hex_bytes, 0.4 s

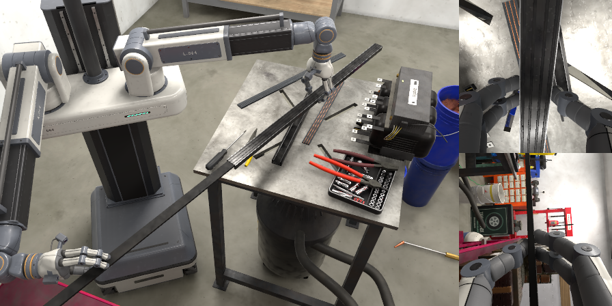R -318 880 472, 100 -1 4, -1 -100 -1, 0, tips 0 -12 145, 12 4 145, -12 5 146. L 287 891 1113, 2 100 -3, -73 4 68, 29, tips 0 23 145, 12 -23 146, -12 -23 147. Camera 1010, -1 73 69, 100 2 0

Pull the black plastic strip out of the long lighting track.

6C88026BC800800800FFE8008008008008008008008008007D07FF7F4800800800E3F800800800800800800800800800
